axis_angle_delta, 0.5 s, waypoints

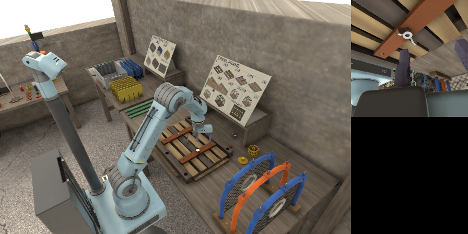R 526 88 118, -14 -19 -97, 82 -57 -1, 61. Base. Camera -10 -622 950, 39 70 -60, 84 -54 -8

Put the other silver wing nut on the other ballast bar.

position: 5.0 -0.4 1.8; rotation: -0.54 0.19 0.82 33.7
